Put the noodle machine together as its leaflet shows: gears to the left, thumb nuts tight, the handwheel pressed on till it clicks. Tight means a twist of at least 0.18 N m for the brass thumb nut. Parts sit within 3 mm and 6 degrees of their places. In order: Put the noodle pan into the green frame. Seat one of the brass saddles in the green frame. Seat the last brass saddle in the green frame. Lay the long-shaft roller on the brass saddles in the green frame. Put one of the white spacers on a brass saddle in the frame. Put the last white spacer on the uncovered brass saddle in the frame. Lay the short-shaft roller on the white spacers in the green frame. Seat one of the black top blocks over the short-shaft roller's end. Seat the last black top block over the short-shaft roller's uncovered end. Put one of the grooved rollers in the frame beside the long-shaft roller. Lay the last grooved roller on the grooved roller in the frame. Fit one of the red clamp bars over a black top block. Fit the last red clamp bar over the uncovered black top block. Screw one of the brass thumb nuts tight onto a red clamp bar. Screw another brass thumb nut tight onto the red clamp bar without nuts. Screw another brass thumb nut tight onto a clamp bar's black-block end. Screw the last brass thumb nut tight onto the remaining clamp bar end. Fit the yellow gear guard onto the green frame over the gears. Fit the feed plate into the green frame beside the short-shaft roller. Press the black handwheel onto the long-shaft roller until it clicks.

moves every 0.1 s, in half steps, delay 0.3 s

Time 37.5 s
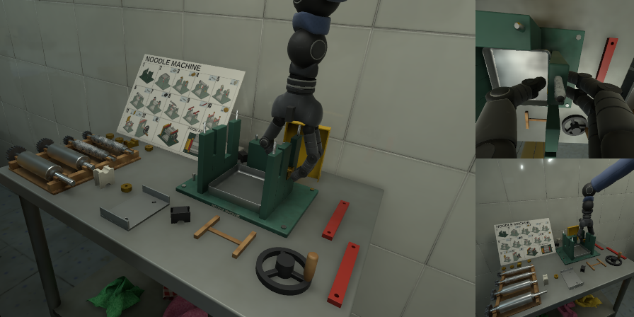C524 R536570406501600500586499449031t500473676i515526678m485526678e562422320

R498442500e506476491
R496426497e509476487
R497426495
R496424497
R496426497
R498416500
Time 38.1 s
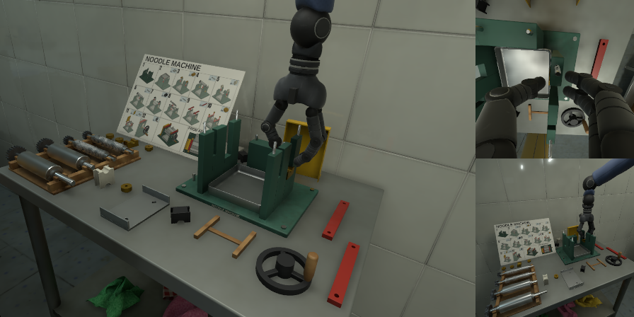C524 R536558406501600501586499449033t500472676i515527678m485527678e564417317

R493414503498502500500
R471432515498504500500e493474517
R447456530498506500500
R422488546498510500500
R406516555498512500500
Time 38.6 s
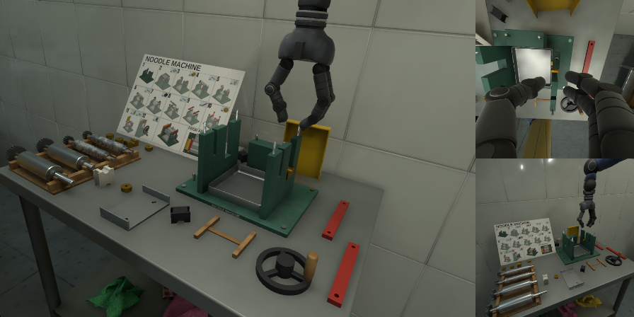C524 R535537407501600501586499448033t500472676i515527678m485527678e566410311

R398528559500514500500
R394528561502514500500e446516589
R395526559502514500500e439514590
R395526559500514500500
R394528561502512500500
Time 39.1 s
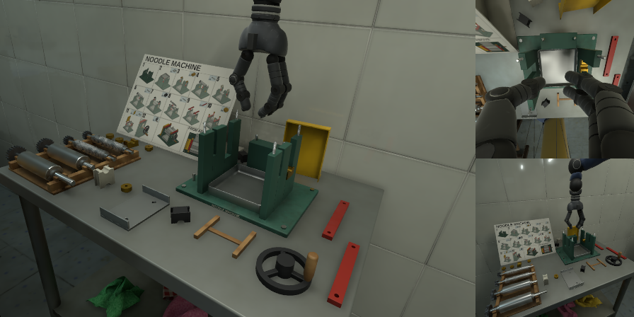C524 R512539421501600500580499439033t500472676i515527678m485527678e557410330

R394530561502512500500
R396526563502514500500
R394528562502514500500e415530581
R394528561502514500500e411532576
R395528559502514500500e408536571
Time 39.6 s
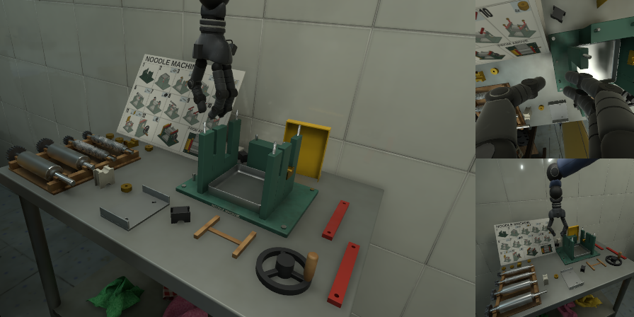C524 R484547438501600499571499430033t500472676i515527678m485527678e538415354

R396526561502514500500e406538565
R396526561502514500500e400536560
R394528561502514500500
R396528561502512500500
R394530561502512500500
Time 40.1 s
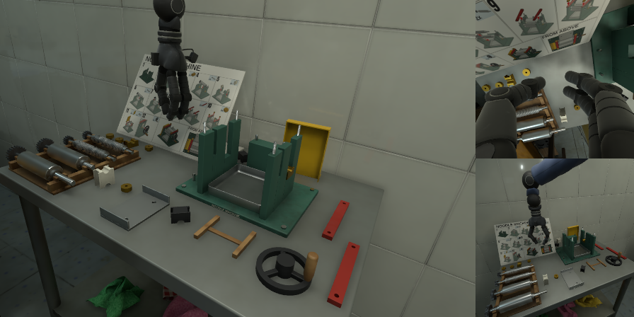C524 R455556456501600499561499421033t500472676i515527678m485527678e514423374

R399530557502514500500
R417542547502512498500
R440556533504508499500
R470556517
R493548503
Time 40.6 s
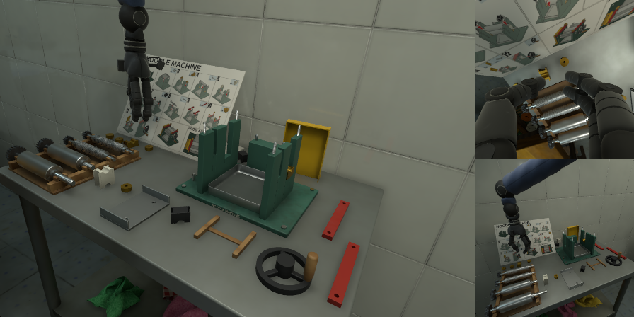C524 R427565473500600499550499414033t500472676i515527678m485527678e483433388

R503526496
hold
R498496498
R498496498500500500500
R498498498
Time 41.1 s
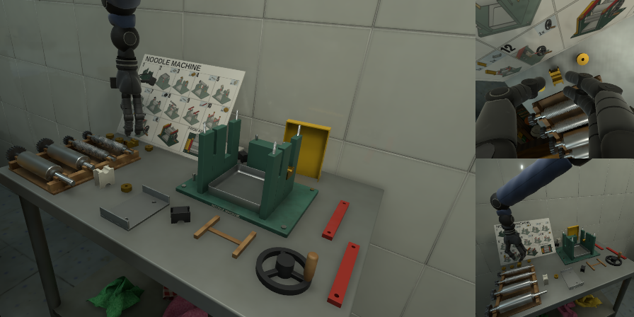C524 R422577476500600500548500412033t500472676i515527678m485527678e469443390

hold
hold
hold
hold
hold
hold
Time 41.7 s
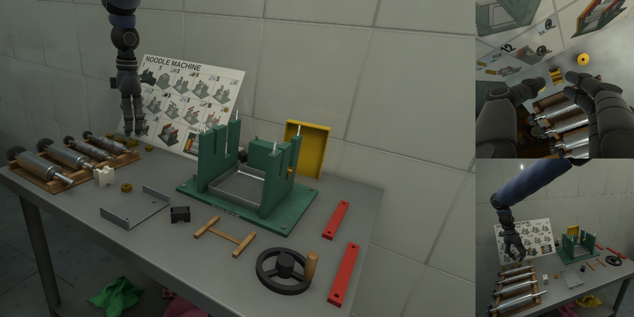C524 R422577476500600500548500413033t500472676i515527678m485527678e469443390

R499522494498496498500
R498546491496492497500
R495552493496494497500
R499540496
R499524494
hold
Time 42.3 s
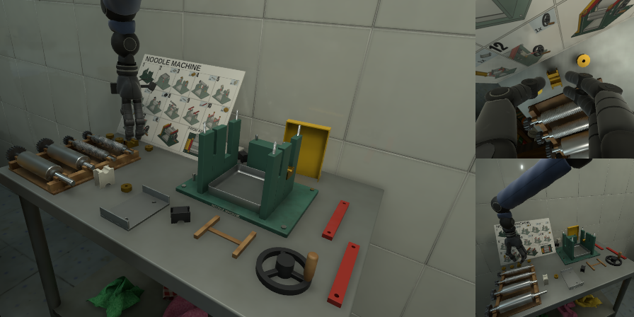C524 R422583475501600498551498414033t500472676i515527678m485527678e465446390

Rt500499501
hold
Rt500503501i500496500m500496500
Rt500504500i500495500m500495500
Rt500505500i500495500
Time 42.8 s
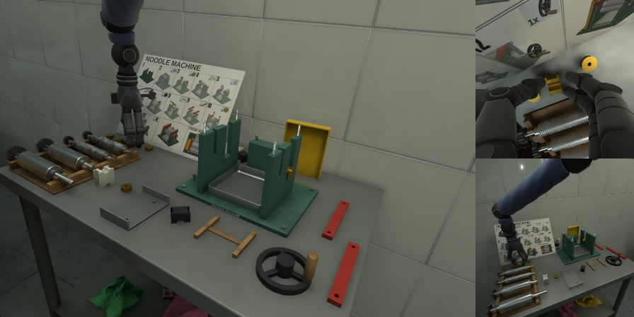C524 R422588475501600498552497414033t500472676i515527678m485527678e462450389

Rt500505500i500495500m500495500
Rt500500499i500495500m500501500
Rt500499500i500495500
Ri500495500
Ri500495500
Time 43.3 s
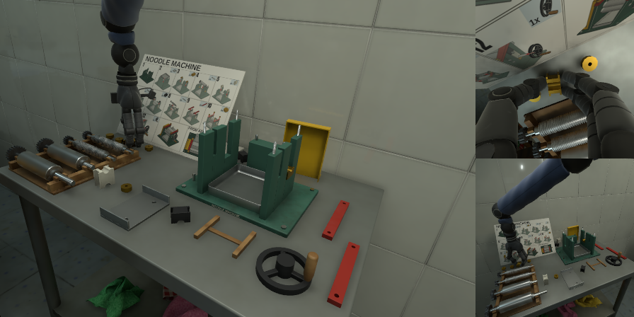C524 R422588475501600498552498414025t500475677i515522678m485523678e462450389

Rt500505498i500496498m500495498
Rt500512496i500492496m500489497
Rt500518494i500489495m500486496
Rt500516494i500488495
hold
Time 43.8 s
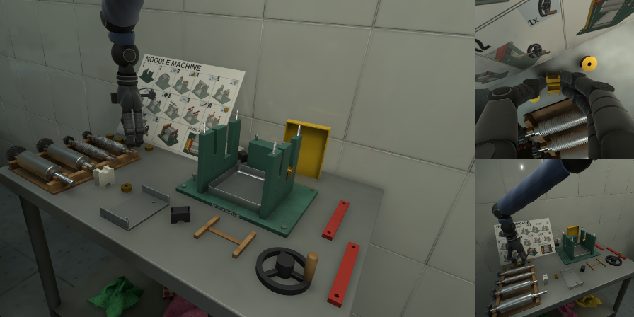C524 R422588475501600498552498414023t500475676i515517678m485524678e462450389

Ri500487495
hold
R498494498
R498472498
R503448496500498500500
R524442484500496500500
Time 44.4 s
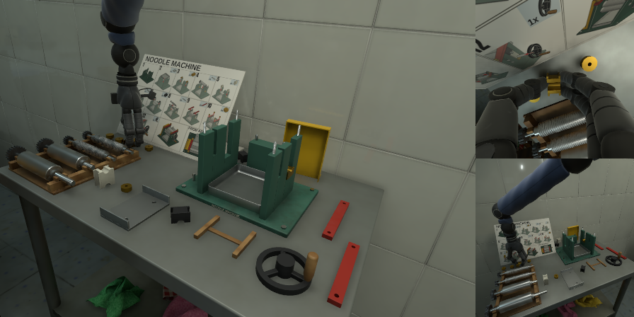C524 R422589475502600498552497414019t500477675i515517678m485520677e462450389

R547450469500494500500
R570452455500490500500
R586448448498488502500
R593446443498488502500e604452468
R591444441498488500500
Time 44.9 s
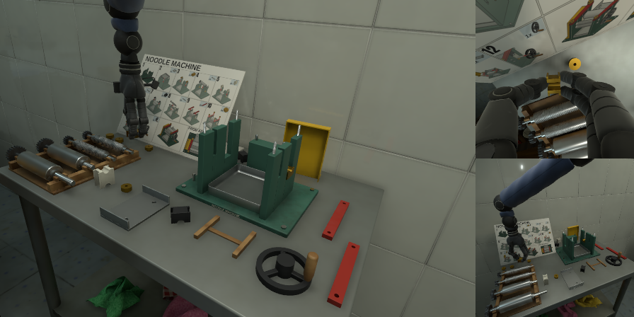C524 R427578472502600498554498416019t500477675i515517678m485520677e474442389

R591444443498486500500
R593442443498486500500
R595444441498488500500
R593444443498488500500
R593446443498486502500
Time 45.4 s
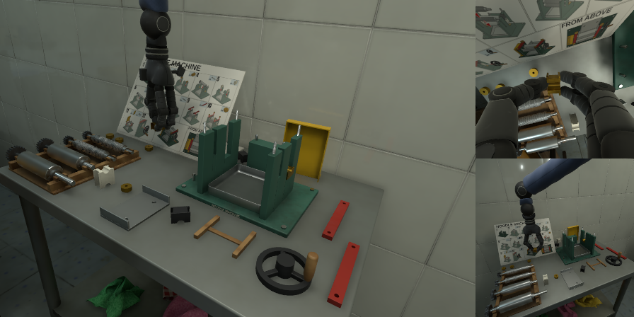C524 R452565457502600499564498423019t500477675i515517678m485520677e505428378

R593444443498486502500
R593444441498488500500
R589446442498488500500
R582450449498488500500
R570458457498490500500e542468451
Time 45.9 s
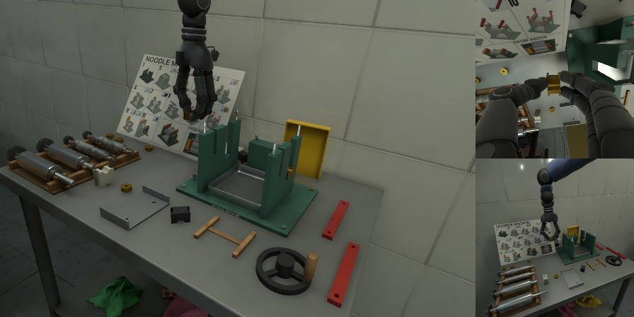C524 R478550442502600499573498432019t500477675i515517678m485520677e531417361

R549478469498494500500e524478470
R529498479498496500500e514500482
R512522490
R503532496
R498520500
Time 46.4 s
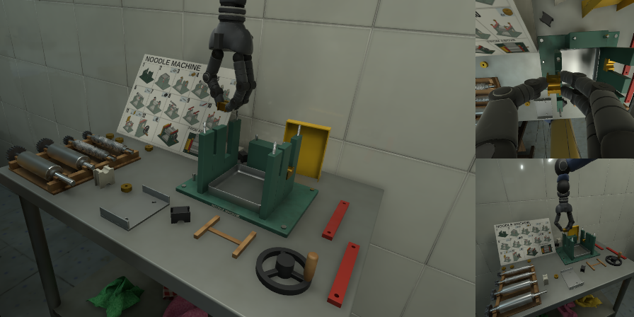C524 R498539430502600499579498439019t500477675i515517678m485520677e546408345

R498504498500500498500
hold
hold
hold
R496498497
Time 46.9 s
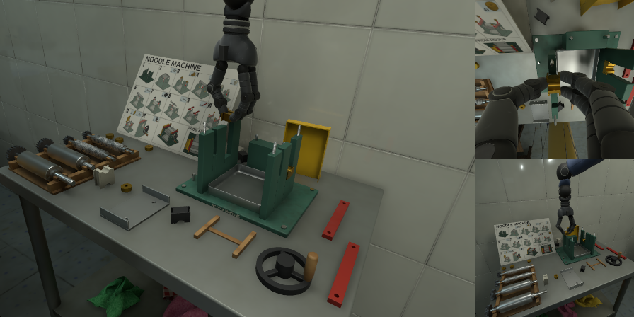C524 R501545429502600498580497440019t500477675i515517678m485520677e546411345

hold
R494498499
hold
hold
hold
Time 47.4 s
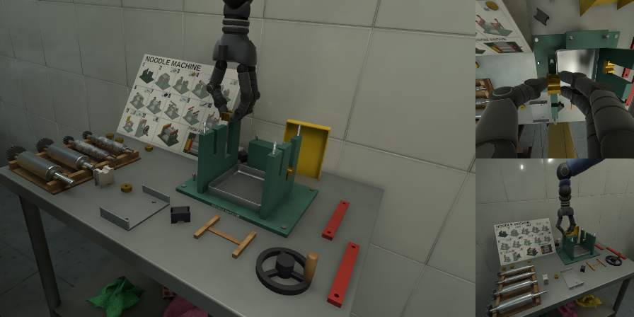C524 R500545429502600498580497440019t500477675i515517678m485520677e546411345

R496498497
R496502497
R496506499500498498500
R498508500
R498508498
R498506498
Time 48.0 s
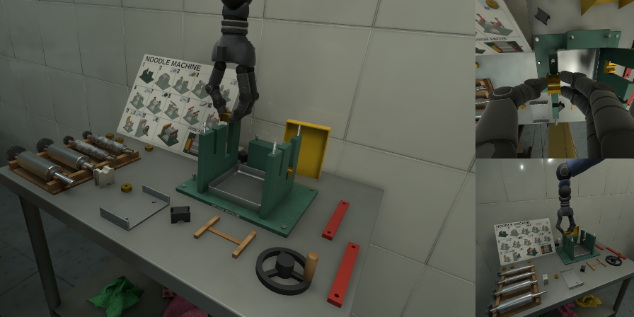C524 R500546429502600498580497440019t500477675i515517678m485520677e546412345

R498506498
Rt500515495i500488496m500488496
hold
hold
hold
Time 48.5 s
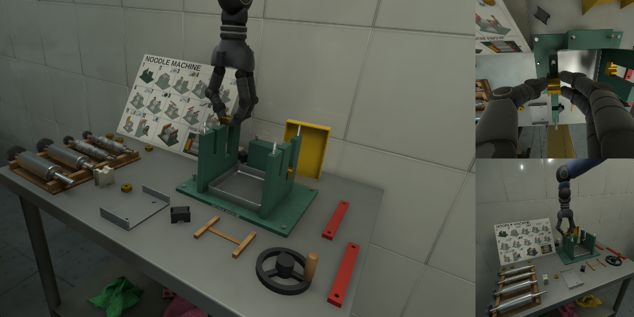C524 R500549429503600499580497440019t500477675i515517678m485520677e545413346

R498516500
R496536499
R498548500
R498548500
R496546499
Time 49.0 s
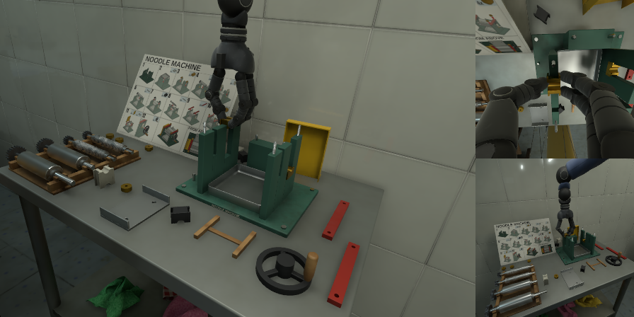C524 R500551429503600498580497440019t500477676i515517678m485520677e545414346

R496544499
R496542499
R496536499
R498520500
Re495502505
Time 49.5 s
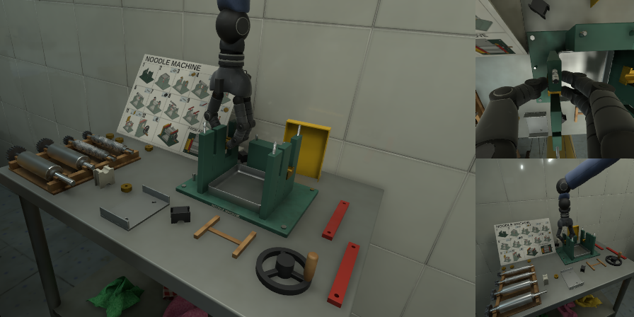C524 R500564429503600498580496440019t500478676i515517678m485520677e542422349

hold
hold
R498496498
hold
hold
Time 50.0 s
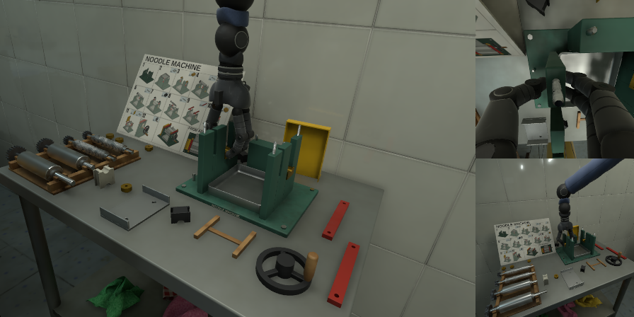C524 R500570429503600498580496440019t500478676i515518678m485520677e541424350

hold
Rt500512495i500488495m500490496
Rt500505498i500495498m500496498
R496496499t500499500i500501500m500501500
Rt500498500i500502500m500502500
Rt500497500i500503500m500502500
Rt500496500i500503500m500503500
Rt500498500
R498496498
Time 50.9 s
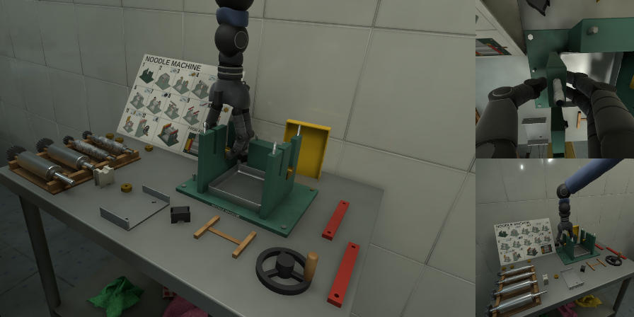C524 R500570429503600499580497440023t500476676i515520678m485523678e541424350

Ri500505499
Rt500499500
Rt500499501i500503500
hold
Rm500501500
hold
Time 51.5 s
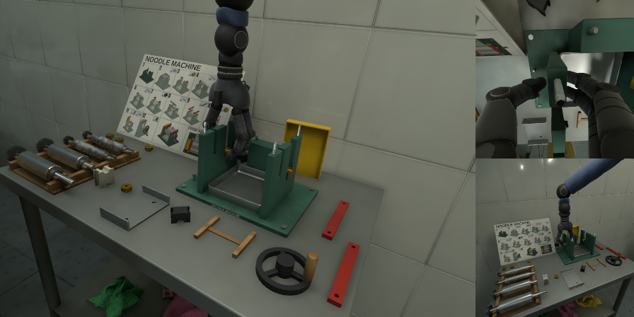C524 R499570429503600499580497440030t500473676i515525678m485526678e541424350

hold
hold
hold
R500494498
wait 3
R496470499t500493500i500507500m500507500
R496442499t500490500i500510500m500510500
R496426499
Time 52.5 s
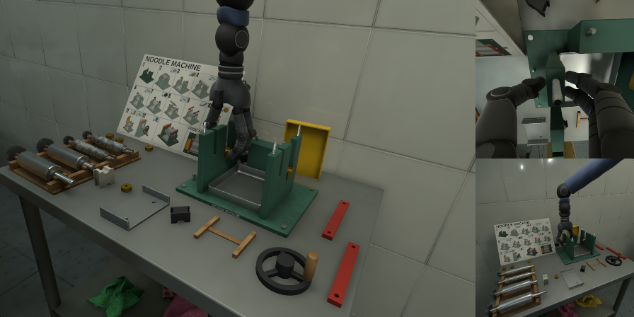C524 R500569429503600499580497440032t500472677i515526678m485526678e541424350

R496426497
R496424499m500501500
R494426499
R494426499498502500500e503464496
R486430499498504500500
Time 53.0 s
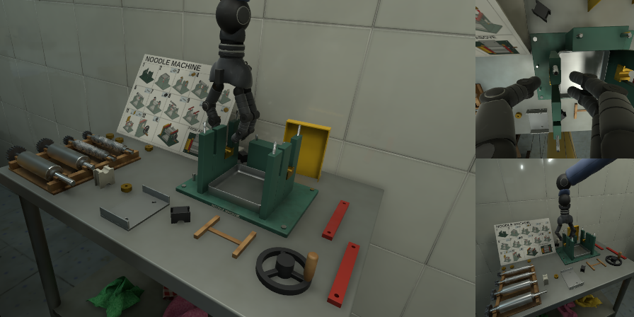C524 R500556429503600499580497440050t500463677i515536678m485536678e544417347

R460458496500514500500
R433494491502524498500
R405520487502532498500
R389530486504538499500
R381534482506542499500
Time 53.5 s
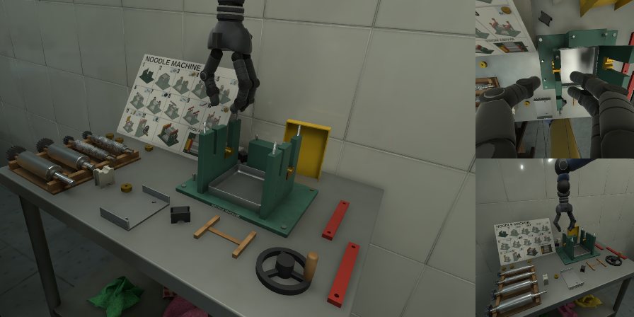C524 R496539429503600499577497436051t500463677i515536678m485536678e546409345

R379534482506544499500e451530549
R379534482506544499500
R379532484506542499500
R379534482506542501500
R381534482508542502500e433542550
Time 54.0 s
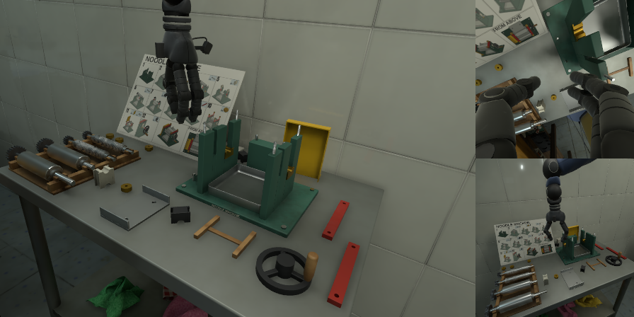C524 R466547426505600503549500413051t500463677i515536678m485536678e535416357

R381534484508544502500e429542549
R381534484508544502500e423546548
R379534482508542502500e415550546
R379534482507542504500e414548542
R379532484507542504500e409550539
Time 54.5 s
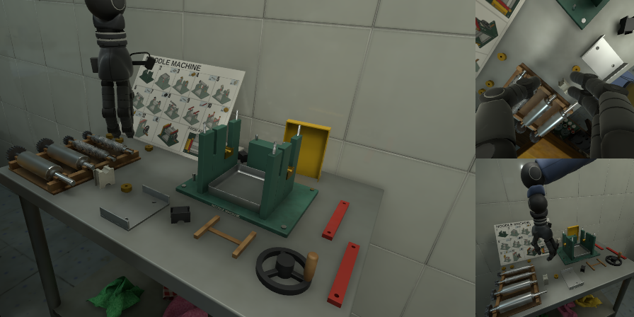C524 R434557422506600507510506401051t500463677i515536678m485536678e516427372

R381534482507542504500
R385532483507540504500e401532535
R397530486507538504500e399510535
R418520490506528501500e422512523
R443514491504520501500e447520512
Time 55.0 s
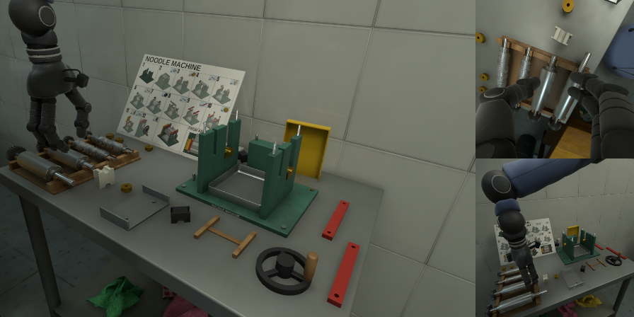C524 R401567418507599510470512405051t500463677i515536678m485536678e491440383

R473506493
R493500496
R498498498502500502500
hold
R498498500500500500500
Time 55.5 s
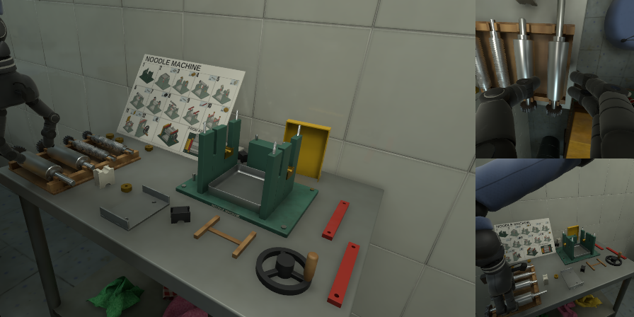C524 R382573415509599513448515416051t500463677i515536678m485536678e472443389

hold
R498502498
R500522498
R504544499
R504550501
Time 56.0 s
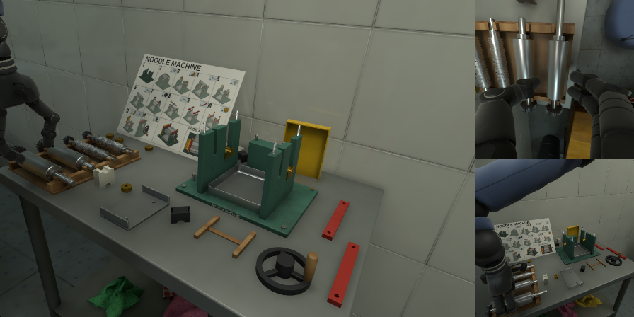C524 R382573416508599513448515416051t500463677i515536678m485536678e472444389

R502542502
R500522502
R498504500
hold
hold
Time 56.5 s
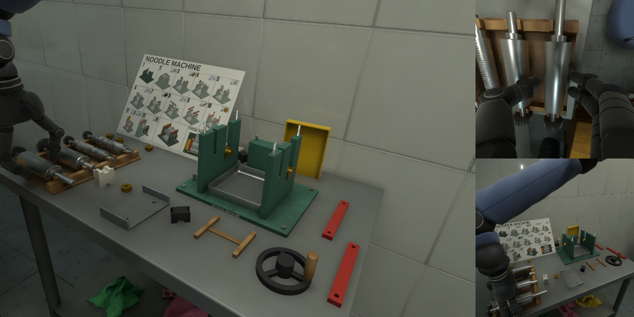C524 R383583416508599513448515416051t500463677i515536678m485536678e472450388

Rt500505500i500495500m500496500
hold
R498498500500500498500t500505500i500495500m500496500
Rt500505500i500495500m500496500
Rt500505500i500495500m500496500
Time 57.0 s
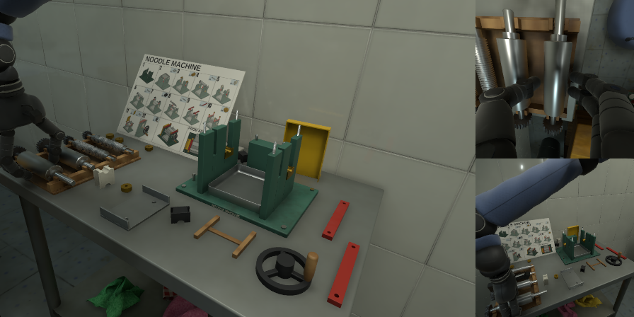C524 R384585416508599513448515416050t500463677i515536678m485535678e472451388

Rt500505500i500499500m500501500
Rt500505498i500495498m500496499
Rt500517494i500486496m500487497
Rt500527488i500476492m500477493
Rt500530487i500474491m500475492
Rt500530487i500473491m500475492
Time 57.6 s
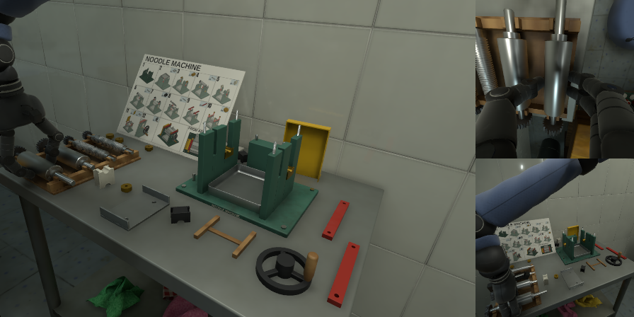C524 R384585416508599513448516416039t500470677i515531679m485532678e471451388

Ri500474491
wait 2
R497466495
R495434493e509460508
R493398493e514438511
R501374494e521432508
R527374495e543428500
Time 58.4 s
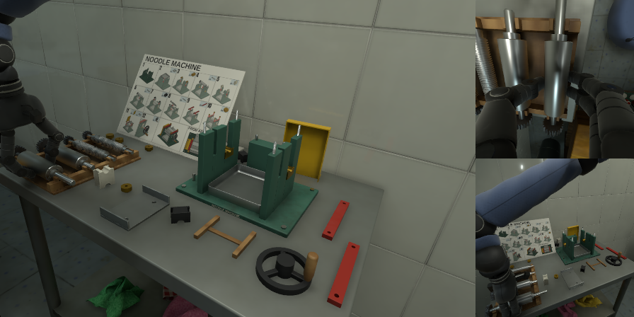C524 R384584416509599513448516416035t500473676i515529678m485530678e471450388

R559394500e567434489
R591424502500500498500e586448476
R610448501e601460465
R616460501e607468456
R616462501500500498500e603470451
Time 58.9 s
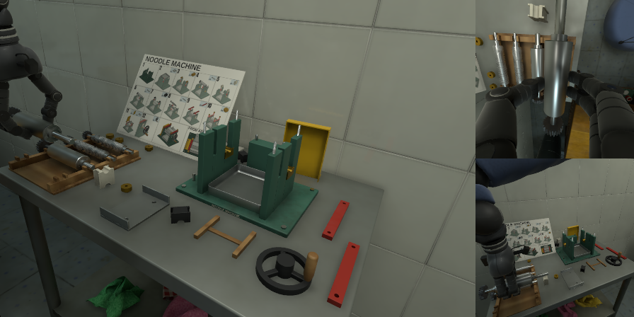C524 R390556415508599514448516416035t500473676i515530678m485530678e482433388

R616462501e605468445
R614464500e602468441
R616462501500500498500e596472436
R616462501e593478431
R616464501502500498500
